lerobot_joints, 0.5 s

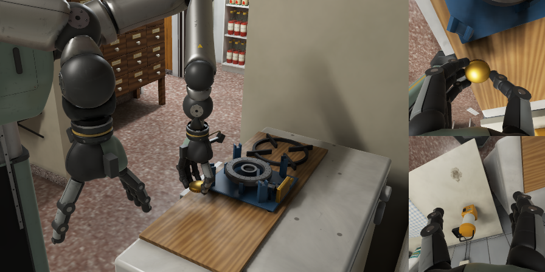R joints 122 0 -118 79 -69 37 77, 564 18 1117, 0 0 -100, 0 100 0, 126, tips 0 -75 145, 23 74 147, 0 74 147, -23 74 147. L joints -39 115 9 126 -53 -2 -49, 365 408 917, 0 1 -100, 100 -8 0, 44, tips 0 32 145, 23 -22 146, 0 -29 147, -23 -17 145. Torso joints 788. Base. Camera 1086 -236 1542, -66 61 -44, 67 74 2
{"right_j1.pos": 122.3, "right_j2.pos": 0.3, "right_j3.pos": -118.4, "right_j4.pos": 78.6, "right_j5.pos": -69.0, "right_j6.pos": 37.0, "right_j7.pos": 77.1, "right_grip.pos": 100, "right_thumb_x.pos": 0.0, "right_thumb_y.pos": -75.3, "right_thumb_z.pos": 145.1, "right_index_x.pos": 23.0, "right_index_y.pos": 73.6, "right_index_z.pos": 146.7, "right_middle_x.pos": 0.0, "right_middle_y.pos": 73.6, "right_middle_z.pos": 146.7, "right_ring_x.pos": -23.0, "right_ring_y.pos": 73.6, "right_ring_z.pos": 146.7, "left_j1.pos": -38.7, "left_j2.pos": 115.0, "left_j3.pos": 8.9, "left_j4.pos": 126.2, "left_j5.pos": -52.9, "left_j6.pos": -2.4, "left_j7.pos": -48.5, "left_grip.pos": 35, "left_thumb_x.pos": 0.0, "left_thumb_y.pos": 32.5, "left_thumb_z.pos": 144.6, "left_index_x.pos": 23.0, "left_index_y.pos": -22.0, "left_index_z.pos": 146.1, "left_middle_x.pos": 0.0, "left_middle_y.pos": -29.0, "left_middle_z.pos": 147.2, "left_ring_x.pos": -23.0, "left_ring_y.pos": -17.4, "left_ring_z.pos": 145.0, "t1.pos": 787.7, "forward.pos": 0.0, "left.pos": 0.0, "turn_left.pos": 0.0}

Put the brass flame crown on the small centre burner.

{"right_j1.pos": 122.2, "right_j2.pos": 0.1, "right_j3.pos": -118.5, "right_j4.pos": 78.3, "right_j5.pos": -69.0, "right_j6.pos": 37.1, "right_j7.pos": 77.0, "right_grip.pos": 100, "right_thumb_x.pos": 0.0, "right_thumb_y.pos": -75.3, "right_thumb_z.pos": 145.1, "right_index_x.pos": 23.0, "right_index_y.pos": 73.6, "right_index_z.pos": 146.8, "right_middle_x.pos": 0.0, "right_middle_y.pos": 73.6, "right_middle_z.pos": 146.8, "right_ring_x.pos": -23.0, "right_ring_y.pos": 73.6, "right_ring_z.pos": 146.8, "left_j1.pos": -13.0, "left_j2.pos": 111.4, "left_j3.pos": -4.1, "left_j4.pos": 119.3, "left_j5.pos": -64.6, "left_j6.pos": 9.2, "left_j7.pos": -61.5, "left_grip.pos": 23, "left_thumb_x.pos": 0.0, "left_thumb_y.pos": 19.0, "left_thumb_z.pos": 141.6, "left_index_x.pos": 23.0, "left_index_y.pos": -14.5, "left_index_z.pos": 144.1, "left_middle_x.pos": 0.0, "left_middle_y.pos": -13.5, "left_middle_z.pos": 143.2, "left_ring_x.pos": -23.0, "left_ring_y.pos": -17.9, "left_ring_z.pos": 144.9, "t1.pos": 787.8, "forward.pos": 0.2, "left.pos": -0.1, "turn_left.pos": 0.0}
